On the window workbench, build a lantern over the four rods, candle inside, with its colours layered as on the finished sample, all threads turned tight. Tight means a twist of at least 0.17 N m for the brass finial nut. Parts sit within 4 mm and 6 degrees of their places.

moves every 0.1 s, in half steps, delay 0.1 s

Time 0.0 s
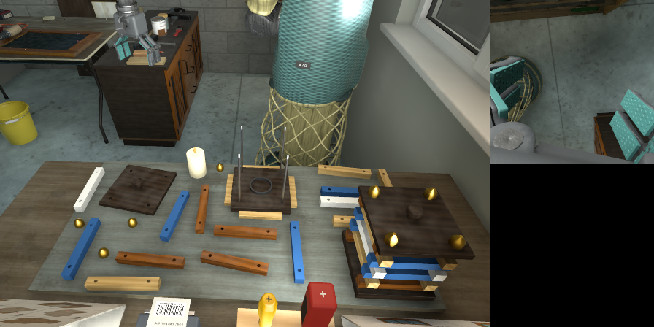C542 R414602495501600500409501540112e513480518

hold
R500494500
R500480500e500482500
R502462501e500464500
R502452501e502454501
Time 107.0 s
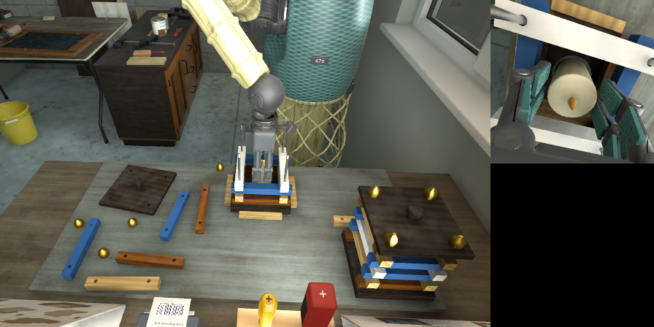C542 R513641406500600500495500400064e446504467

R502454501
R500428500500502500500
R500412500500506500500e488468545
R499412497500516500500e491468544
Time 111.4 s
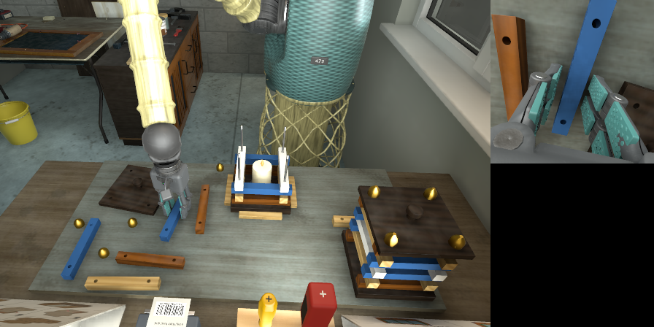C542 R454660386500600500402500521038e442511464

hold
hold
hold
hold
R502470501
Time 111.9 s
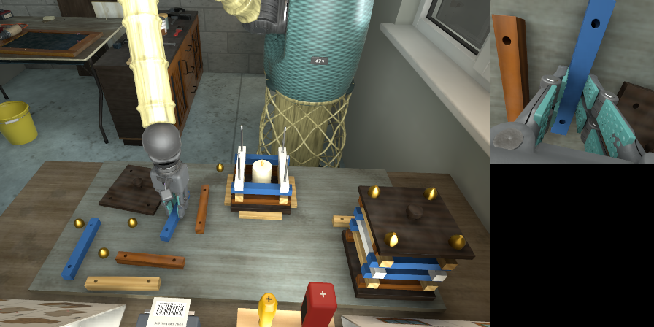C542 R454660386500600500402500520021e442511464

R502442501500498500500e493472531
R502424501500486500500e483470542
R502420501500472500500e480472547
R500420500500466500500e479476548
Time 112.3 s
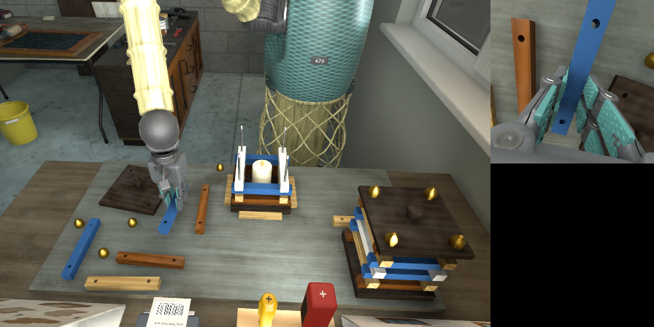C542 R454649386500600500401500516021e441506470

R500422500502464501500e478480546
R503422502502464501500
R507424504500464500500
R515426507500464500500
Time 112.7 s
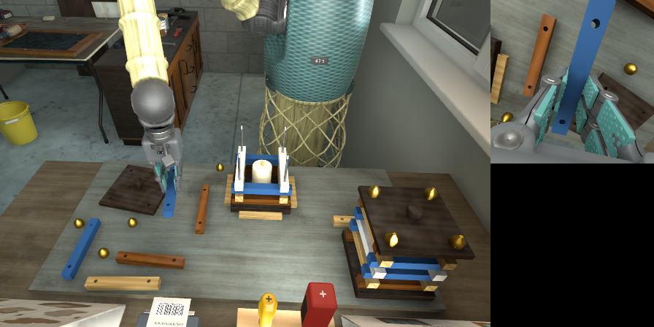C542 R454634386500600500400500493021e436501480

R520428513500464500500
R530432519503464499500e487484539
R538438526503464499500e487484539
R546448531500464500500e494482536
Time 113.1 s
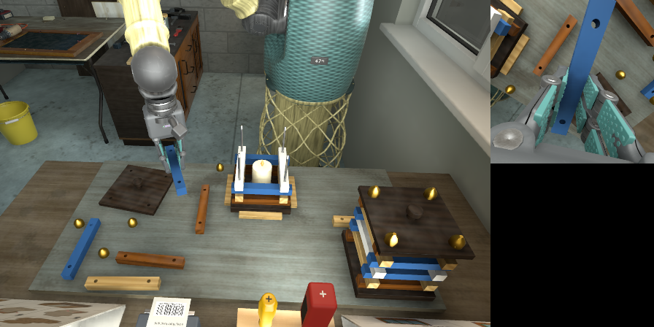C542 R459617389500600500407500463021e434497489

R553458536500464500500e496484533
R558468539500464500500e497488527
R562476541501464498500e498490522
R563484542503464499500e498492518
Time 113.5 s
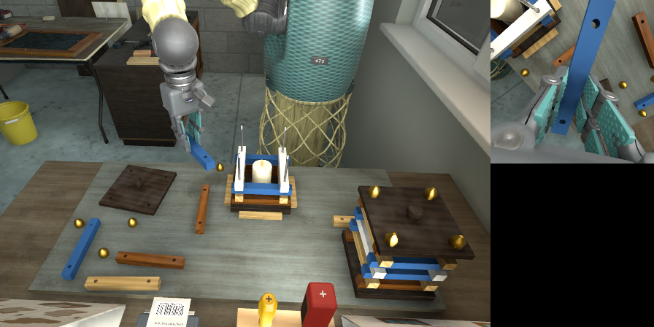C542 R469607397500600499421499439021e432493496

R565490543503464499500e499494513
R565492543501464498500e498494511
R565494543501464498500e499494509
R565494543501464498500e500496507
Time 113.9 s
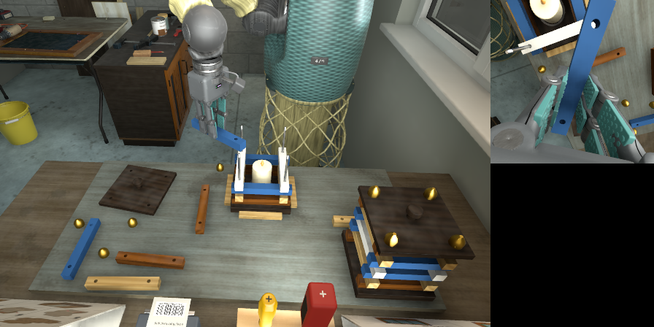C542 R483605406500600500440500420021e433491500

R565494543500464500500e501496506
R565494543500464500500
R565496543501466498500
R565502543501466498500
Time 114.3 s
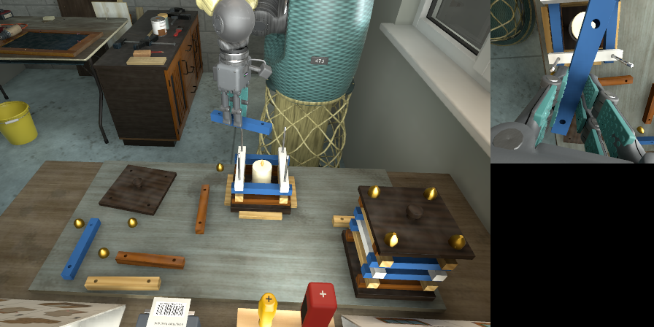C542 R497603416499600500465500406021e434489501

R562508541501464498500
R546518531501468498500
R528526520501476498500e496514481
R512520507501488498500e494514487
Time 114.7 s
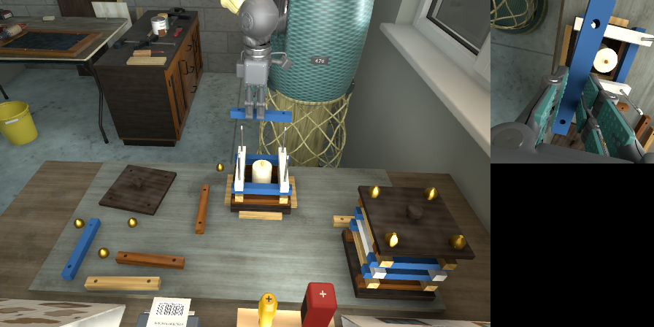C542 R509605425500600500490500401021e436489498

Re496508495
hold
R502498501
hold
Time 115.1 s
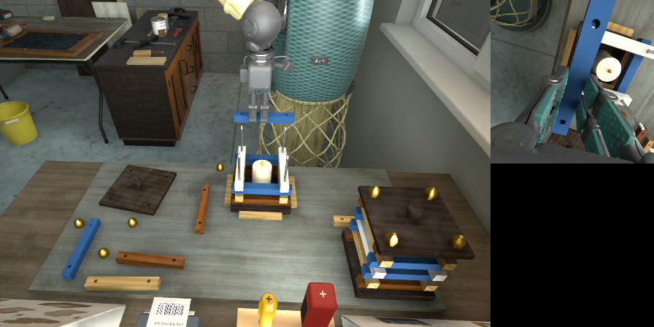C542 R510608426500600501495501400021e435490497

R500502496
R499502490
R500502488497500501500
R500502488
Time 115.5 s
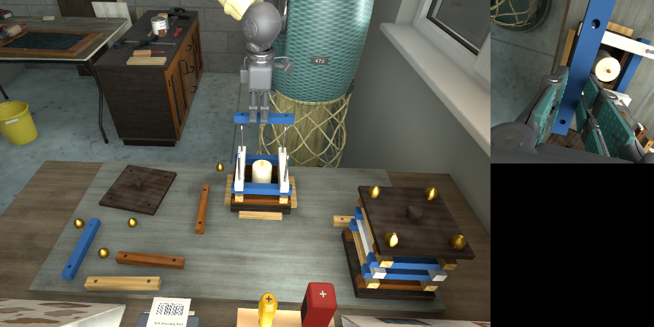C542 R510608425500600501495501400021e435491496

R499502490
R499502490
R499504490
R500506496
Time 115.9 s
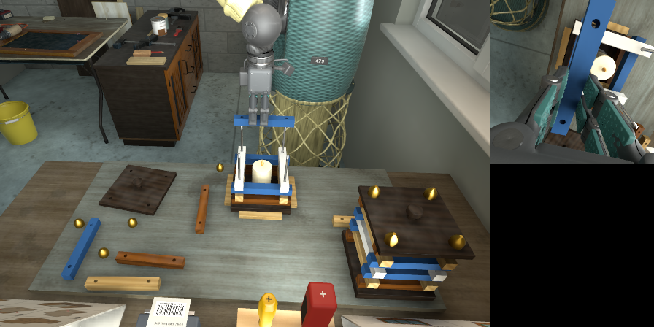C542 R510609422500600500495500400021e436491495

R501508498
R502510501
R502510501
R502510501
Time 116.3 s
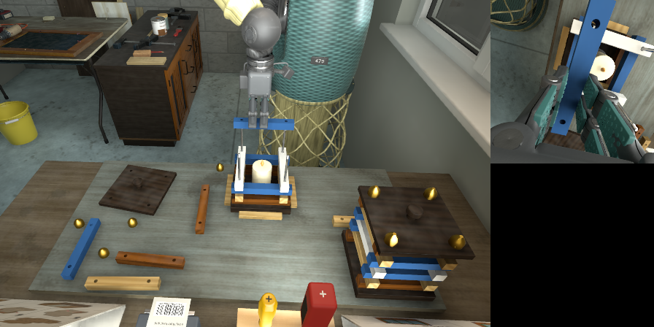C542 R510610421500600500495500400021e437491493

R500510500
R500510500
hold
hold
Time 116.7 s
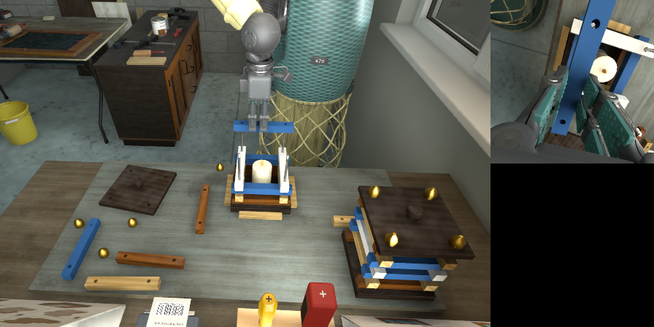C542 R510613422500600500495500400021e437491492

R502500501
hold
hold
hold
R500524500
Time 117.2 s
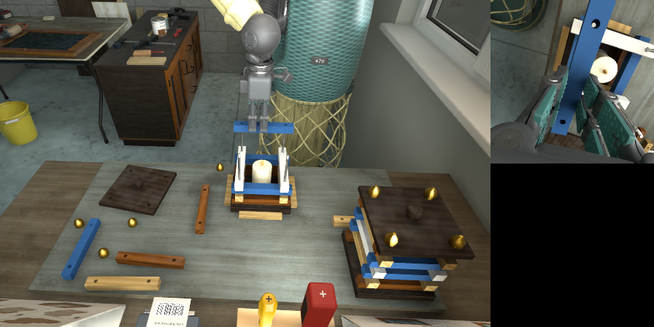C542 R510613422500600500495500400021e437491492

R500552500e503516469
R501570498e507522459
R501570498e509520459
R502556501e510516466
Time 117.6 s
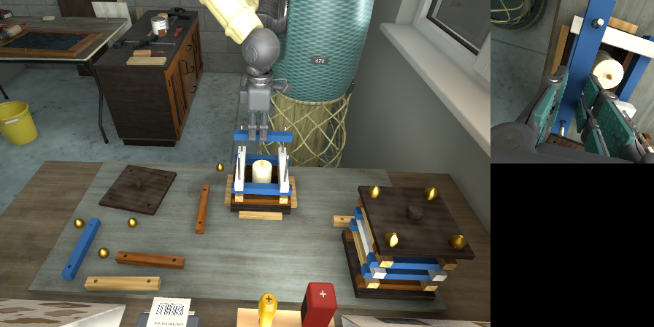C542 R510623421500600500495500400021e438494486

R502536501500500500510e507510478
R502518501500500500508e502506489
R499506502
hold
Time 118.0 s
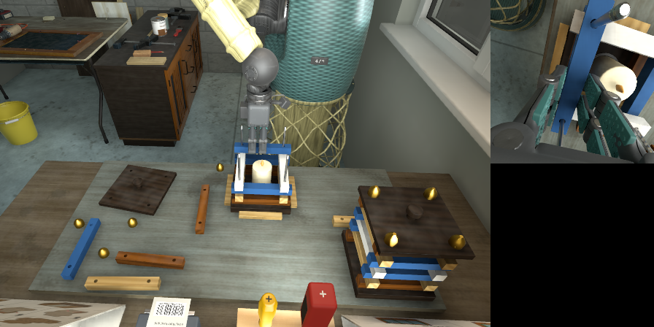C542 R510632421500600500495500400030e440497481

hold
hold
R503470499500500500509
R500440500500504500500
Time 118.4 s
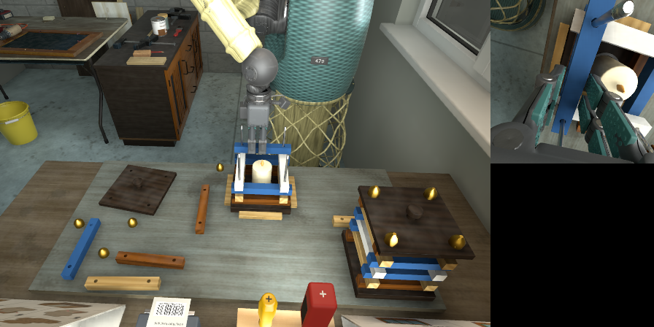C542 R510632422500600500495500400030e440497481

R494416499500514500500e489472552
R484408492500524500500e487472558
R463418477500530500500e483480558
R440436464500532500500e477494547
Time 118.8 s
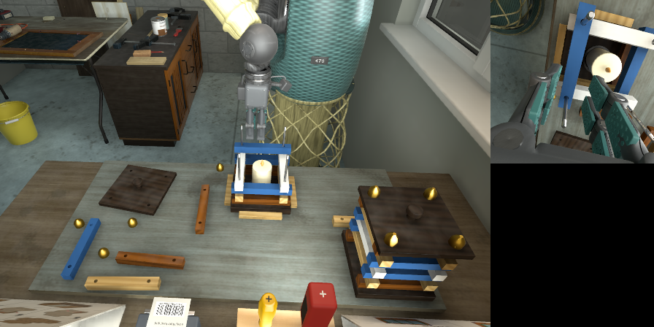C542 R508616421500600499485499401039e437492491

R421466457500532500500e476506530
R409492453502532501500e477514514
R409512450502532501500e481518500
R411524449499532502500e484520492
